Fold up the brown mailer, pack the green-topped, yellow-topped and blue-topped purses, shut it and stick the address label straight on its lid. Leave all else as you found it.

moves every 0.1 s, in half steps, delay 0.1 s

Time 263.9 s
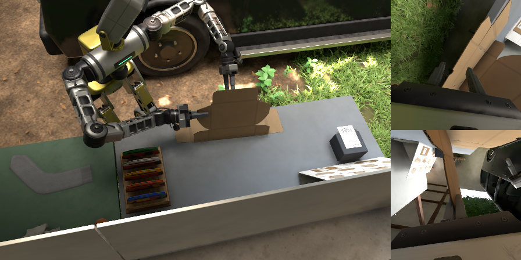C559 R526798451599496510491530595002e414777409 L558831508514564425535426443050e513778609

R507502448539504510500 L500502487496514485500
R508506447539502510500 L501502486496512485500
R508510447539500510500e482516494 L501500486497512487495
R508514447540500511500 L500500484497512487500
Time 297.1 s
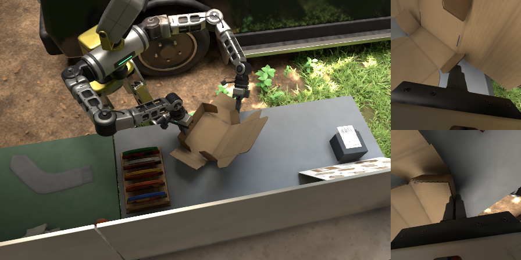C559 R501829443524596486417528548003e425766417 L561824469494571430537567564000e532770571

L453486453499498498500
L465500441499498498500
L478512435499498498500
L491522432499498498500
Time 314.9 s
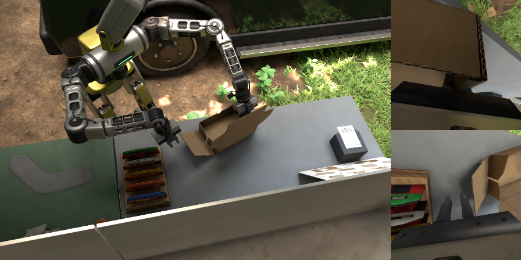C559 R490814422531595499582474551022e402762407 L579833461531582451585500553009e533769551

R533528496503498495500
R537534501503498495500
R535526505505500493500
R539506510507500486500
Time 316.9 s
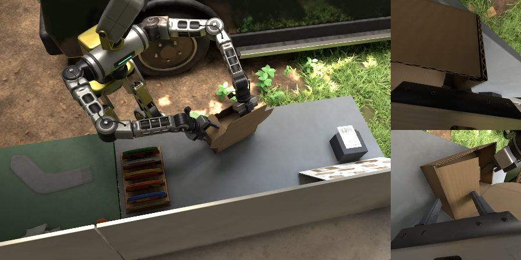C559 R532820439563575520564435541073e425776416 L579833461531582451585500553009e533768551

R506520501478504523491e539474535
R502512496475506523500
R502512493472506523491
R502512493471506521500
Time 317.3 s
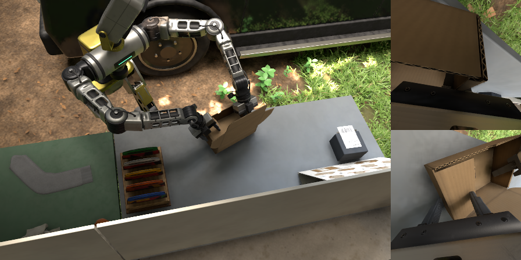C559 R533824439549587504575455548059e434772424 L580833461531582452585500553009e533768551

R504510492470506520492
R505514491470504520494
R508516491470502520500
R507520489470502520500
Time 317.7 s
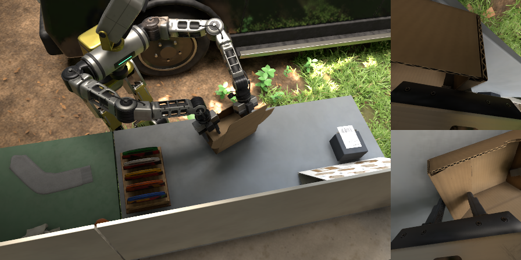C559 R534826438536592483582478553052e443769434 L580834461531582452584499554009e533768550

R507520489470502517500
R502518483469502513500
R495518475468502508494
R489516468468500503500
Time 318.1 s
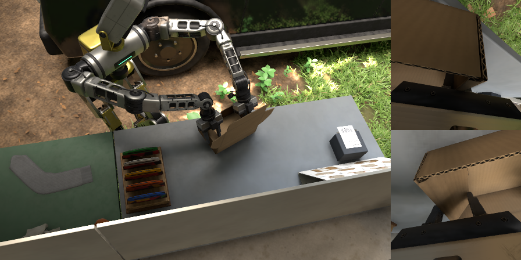C559 R534830435525588459584502554047e450771447 L579833461531582451585500553009e533768550

R488514466469500497487e495488494
R493506475482500494500
R495496488498500494481
R496492493503502495500
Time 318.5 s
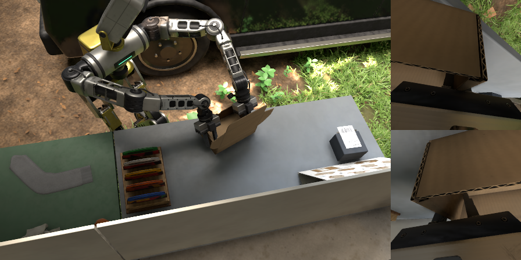C559 R533831431529581449583504555023e449769445 L579834461530582451585500553009e533768550

R496494493502502496490
R498494494502502496490
R497494497503502497491
R499496498502502499493
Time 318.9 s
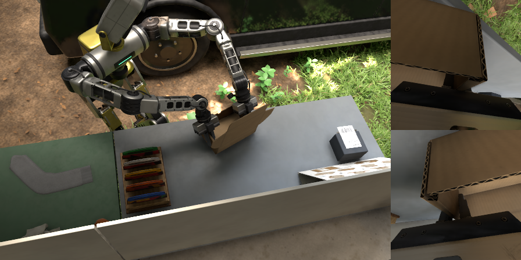C559 R533830430532581451584500554013e447767442 L579833461531581451584501554009e533768550

R502500499498500501494
R502512499498500501495
R500528500500500500497
R500538500
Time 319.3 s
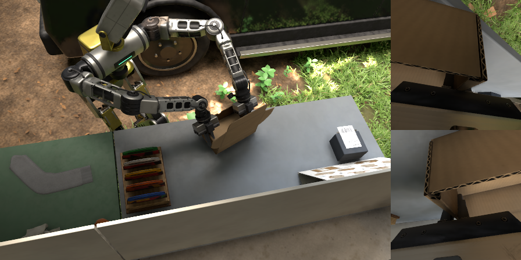C559 R533831430533581451584500555009e447768442 L579834461531582452584500554009e533768550

R500544500
R498548501
R498548501
R498546501
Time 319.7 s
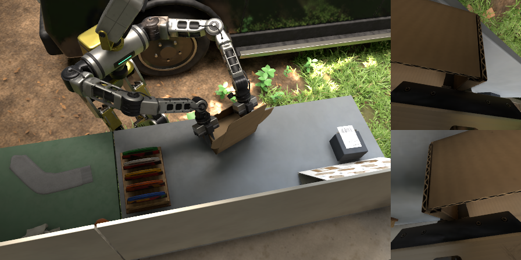C559 R533834430532581451584500555010e448770442 L579834461531582452584500554009e533768550

hold
hold
hold
R503504497500500500500
hold
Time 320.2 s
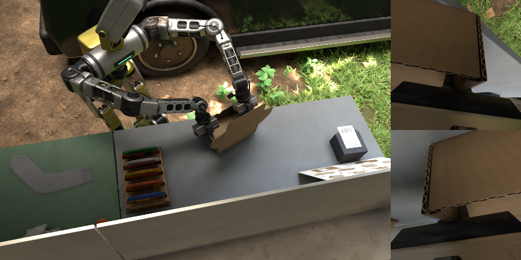C559 R533834430532582452584499555009e447770442 L579834461531582452584500554009e533768550

hold
L499502498496504498500
R500502500500500500500
L499504498
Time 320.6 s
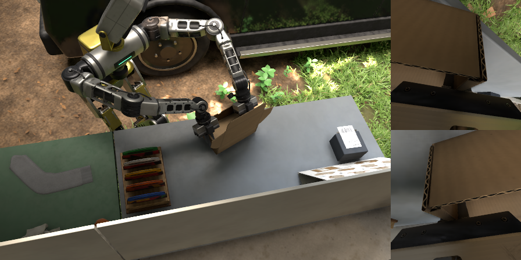C559 R533834430532582452584500555009e447770442 L580833461532582451584500554009e533768550

hold
hold
R502502499
R500500500
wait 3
R502502499500500500513
hold
hold
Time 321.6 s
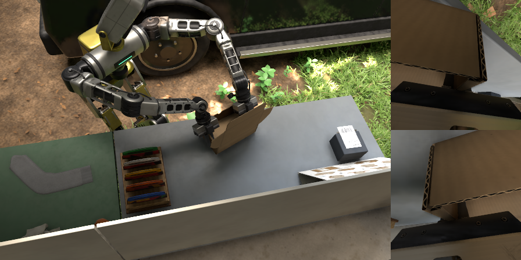C559 R533834430532582452584500555009e447770441 L580833461531581451584500554009e533768551

hold
hold
hold
R497494505497502500500
R485478523496502498500
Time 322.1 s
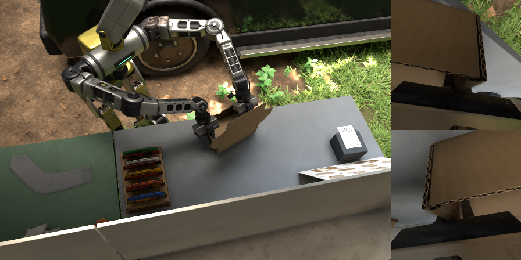C559 R533833430532582452584500555022e447770441 L580833461531582451584500554009e533768551

R476454537497500500505 L490504500497498500500
R473426543 L466504499499494498500
R468420534500496503508 L445504496499488498500
R455440511502484509500e459444466 L435504494499486498500
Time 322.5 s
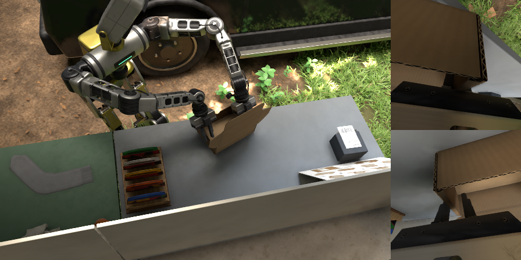C559 R528824437531581450584501554029e445762440 L576833461532582452584500555009e533767551

R445458496506472513496e448452452 L433506491502484496500e502494499
R441464489506468516500 L433506491505482493500e498496488
R439468483505468519500 L431506489502484496500
R437470480505468519500 L435506494499486498500
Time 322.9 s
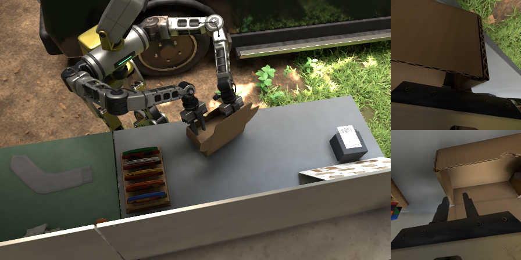C559 R517813436532584457574506567033e435752431 L562833460537581455578500563009e533764552

R437470480504468517500 L444504494497490500500
R437472480502468519500 L468504495497494500500
R437476480504468520500 L484492506499498498522
R437480480504470520500e442488470 L476458525
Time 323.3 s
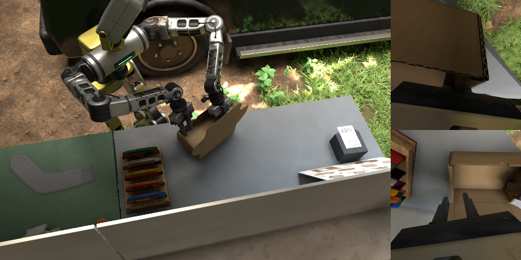C559 R503807432529590467554513583033e421748421 L552833459540582458573500568009e532763550

R434484479502470519500e442490473 L464424538
R432490481504470517500e443496474 L457412546
R435494478504468517500 L464428538
R435496478502468519500 L481462521
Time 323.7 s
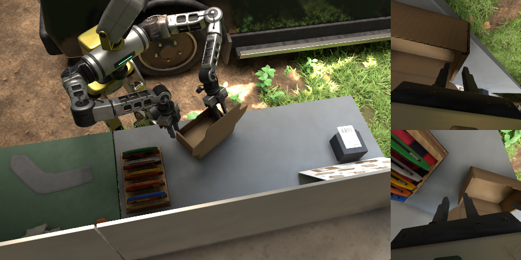C559 R489803427524594475531517594033e409746414 L545820466540581457573500568031e531757559

R434498479502470519500 L495490507
R435498481502470519500
R435496478502470519500
R435496478505470519500
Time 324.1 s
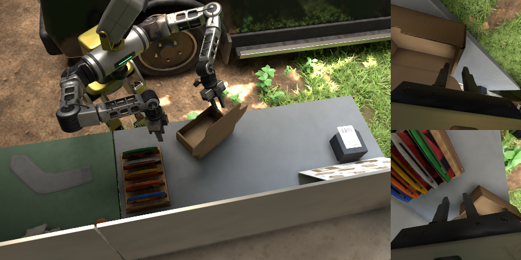C559 R474802423516597482506517598033e397748410 L542815469540581458573500568031e531755562

R434498479505468519503
R434498479502468519500e454504494
R444496482501474514500e462500498
R470498489502486509500
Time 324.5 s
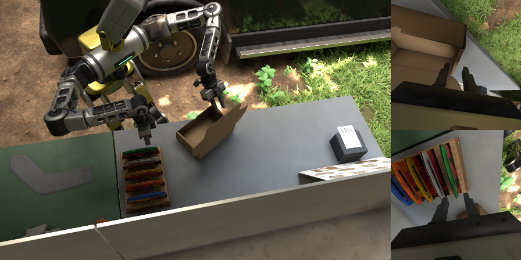C559 R458801418505599488478513597036e384750407 L542815469540581458573500568031e530755562

hold
hold
R501500502
hold
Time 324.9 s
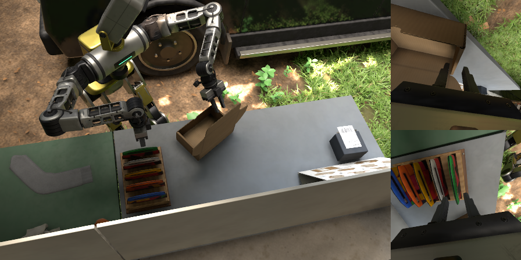C559 R456801417503599489474512596036e384750407 L542815469540581458573500568031e531755562

hold
R500500500
hold
L499498498
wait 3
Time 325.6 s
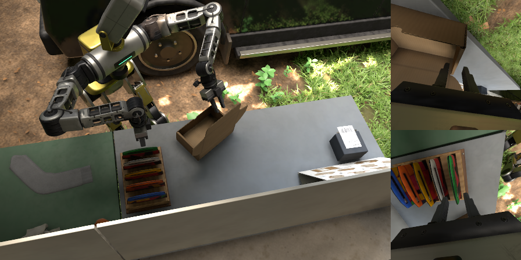C559 R456801417503599489474512596036e384750407 L542815469540581458573499568031e530755562

R491526489510506502500 L508490501496514495500
R484552480519512505500 L520482502494530492500
R486560483517510504500 L523478502494536492500
R492554491510506502500 L523478502495536491505e496508542
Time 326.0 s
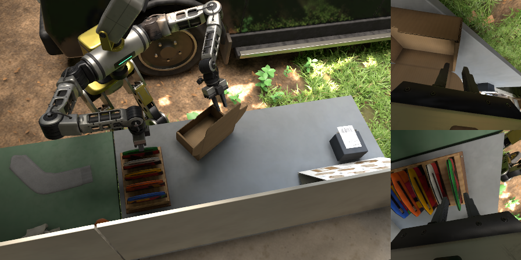C559 R454809414501600497479503598036e383754406 L545813469537578450582498557031e530757566

R495550497 L521480503495536491500e495506538
R499544498 L521480503495536491500e495510535
R500526500 L522478505494536489500e495512532
R500510500500500500464 L519478505494536489504
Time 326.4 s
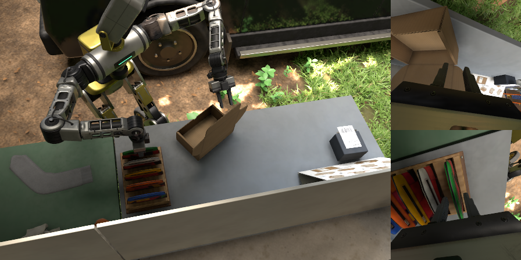C559 R453819413500600500480500598036e382759405 L549808470527574438594494534036e529759574

L519480505494536492500
R500494500 L519480505495536491500
R500462500 L519480505494536489500
R502430499496500498500 L519480505494536489505
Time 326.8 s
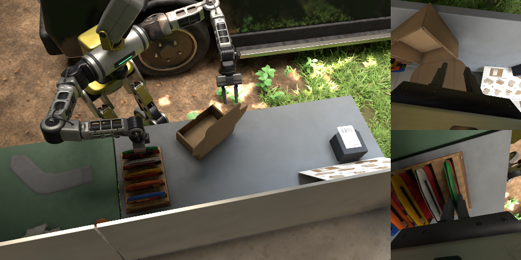C559 R453818414499600501480499598010e382759404 L553803471514570430599489508040e529762579

R501418504485500497500e497458513 L521480506494536489500
R499422514475500495500e497452515 L519480508495538491500
R497424518469500494500e498454517 L518480506495538491500
R496432517469500494500e501458517 L518480506494536489505
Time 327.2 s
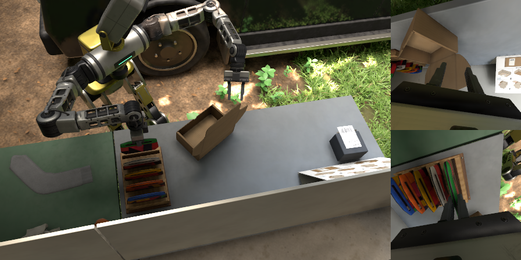C559 R453801416503599488480513597009e381752407 L558799472498566425597482481045e529765580

R499458511482500497500 L518480506494536489500
L519478508494536489505
L518480506494536489500
L516482507495534491500
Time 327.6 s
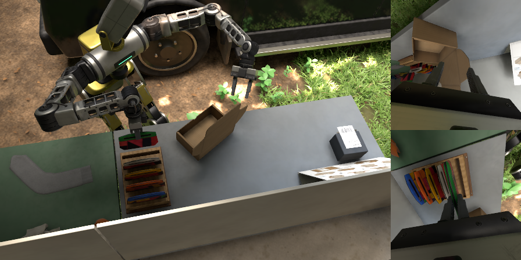C559 R453794417505597477481524595009e381746409 L562794474480563425585472455055e531768573

L511490504496522495500
hold
L500500500
hold
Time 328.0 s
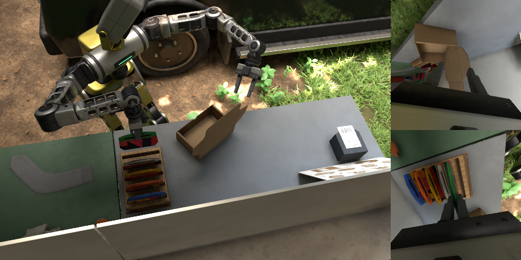C559 R453794417505597477481524595009e381746409 L564793474474562426579470447055e532768570

R503500500500498500500
R522500498500484500500
R542502494500470500500
R553504492500464500500
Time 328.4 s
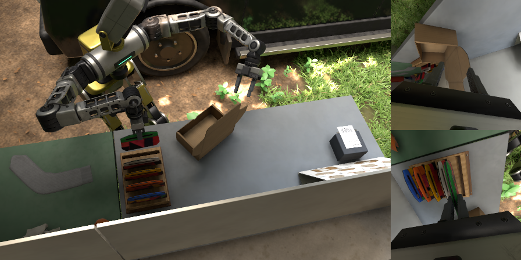C559 R456794417506597477473524593009e382746409 L564792474475562426579470447055e532768570

R556504493499462498500
R555502494499462498500
R553502495499464498500
R557504503497468497500e536500506
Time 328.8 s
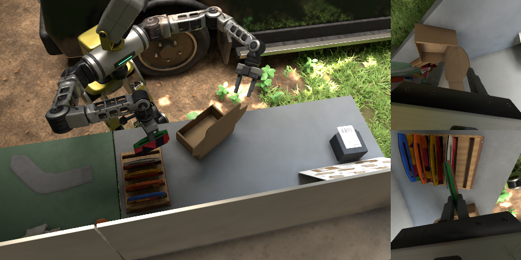C559 R467795416512597480448524582009e390748409 L564792474475562426579470447055e532768570

R561506515496472495500e544496510
R569506531492480494500
R574506546490488490500
R578508557488494489500
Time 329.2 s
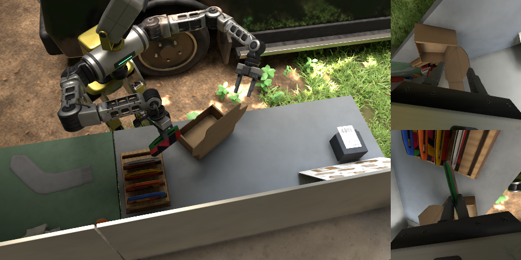C559 R482796420520596479435529570009e400748411 L564792474475562426579470447055e532768570

R582508565487498487500e576488539
R583510569486500486500e579488546
R583510569486500486500e579492552
R583510569487500487500e578498557
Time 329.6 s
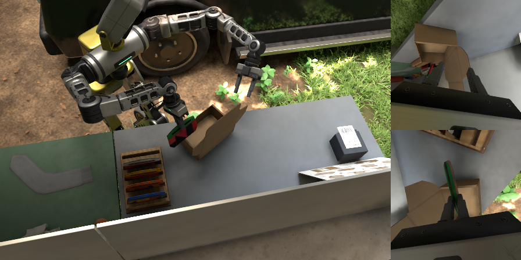C559 R502798436530590468438543565009e421745422 L564792474475562426579470447055e532768570

R581510568486500486500e576502562
R577518556484500484500e565508558
R569532539486500483500e555516551
R556556511483500483500
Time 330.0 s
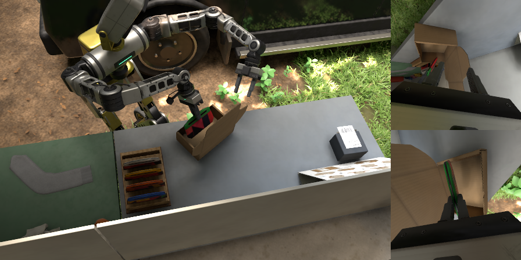C559 R518803448539583459443556560009e436747434 L564793474475562426579470447055e532768570

R544572487482500481500
R531574477484500484500
R522568477487500487500
R516558482490500490500
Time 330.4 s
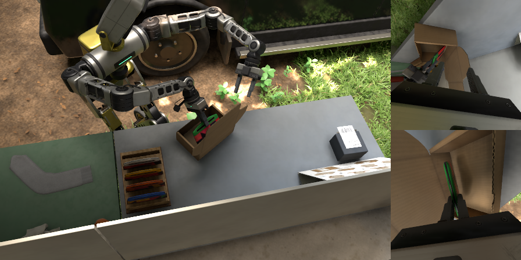C559 R526818445548572450450569552009e441756437 L564792474475562426579470447055e532768570

R510546487491500492500
R504524492
R499508498500500500525
R492506506510500510500e497496497
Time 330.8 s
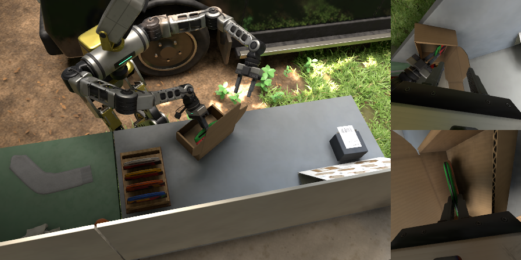C559 R527824444550568447453573550027e443760437 L564792474475562426579470447055e532768570

R487512513520500518500e495498494
R486512514523500522500
R486514514525498524500
R486514514525500524500
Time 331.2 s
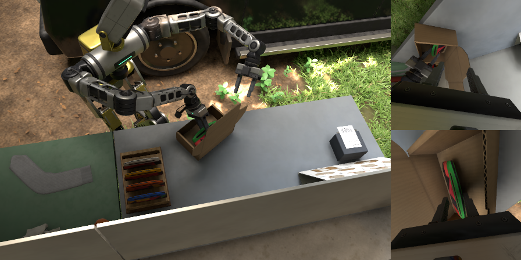C559 R525826446540581457444559559034e442760437 L564793474475562426579470447055e532768570

R486508514523500522500
R489482515520500518500
R490456510513500513500
R492436509509500508500
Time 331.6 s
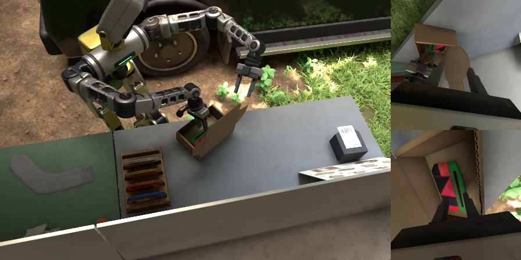C559 R522823449527592472436539567034e442761436 L564792474475562426579470447055e532768570

R485430504508500506500e490462500
R456442481506500508500
R427458459506500508500
R412466446507500505500
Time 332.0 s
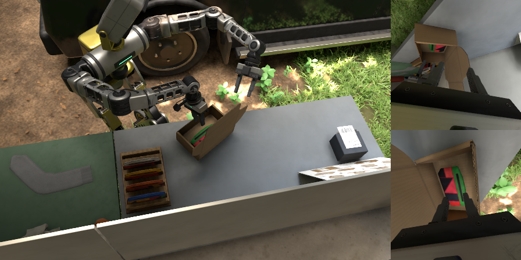C559 R515812447522595476435533568034e439755433 L564792475475562426580470447055e532768570

R410468444507500505500
R412470440506500508500e419482445
R415472435506500508500e419484452
R419474429506502508500e419490458
